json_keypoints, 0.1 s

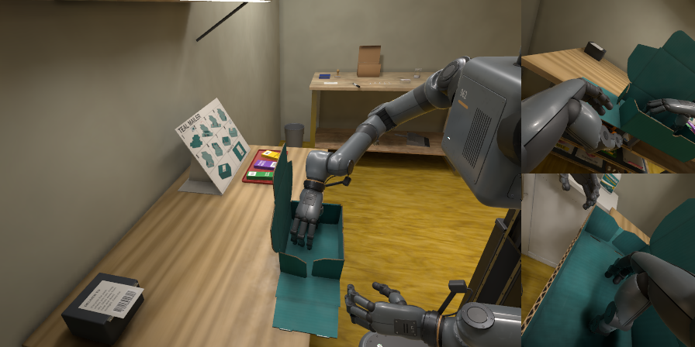R 449 -18 898, 2 1 -100, 23 97 1, 76, tips 17 -1 123, 28 92 125, 6 90 124, -17 93 121. L 311 190 932, 40 -85 -35, -90 -43 0, 46, tips 17 -16 124, 26 -78 124, 6 -78 125, -15 -78 121. Base. Camera 417 685 1506, 22 -85 -49, -97 -22 -4
{"right": {"points": [446.5, -19.0, 1017.8, 438.0, -64.8, 897.3, 459.9, 28.5, 898.4], "thumb": [16.9, -1.3, 123.1], "index": [27.7, 91.8, 124.8], "middle": [5.6, 90.2, 124.0], "ring": [-16.7, 93.3, 121.0]}, "left": {"points": [262.1, 291.1, 973.4, 281.0, 175.4, 931.8, 340.4, 203.8, 931.7], "thumb": [16.8, -15.6, 123.8], "index": [26.4, -77.8, 124.4], "middle": [5.6, -78.2, 124.7], "ring": [-15.3, -77.9, 121.3]}, "base": [0.0, 0.0, 0.000]}

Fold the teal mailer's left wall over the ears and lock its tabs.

{"right": {"points": [447.3, -21.4, 1000.8, 437.5, -68.4, 881.1, 459.4, 23.4, 880.4], "thumb": [16.9, 1.1, 123.5], "index": [27.7, 91.9, 125.3], "middle": [5.6, 92.0, 124.9], "ring": [-16.9, 93.5, 121.0]}, "left": {"points": [233.5, 287.2, 963.2, 267.9, 176.3, 917.1, 325.0, 215.6, 917.2], "thumb": [16.9, -14.0, 123.8], "index": [26.3, -79.1, 124.4], "middle": [5.6, -80.2, 124.7], "ring": [-15.3, -79.4, 121.3]}}
